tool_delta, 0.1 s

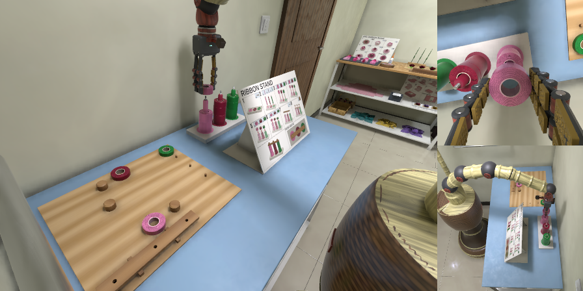R -37 262 809, 0 100 0, -76 0 -65, 56. Base. Camera 1262, 3 55 83, 100 -5 0

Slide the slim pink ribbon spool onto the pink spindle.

R500500503500500500491 B500500500
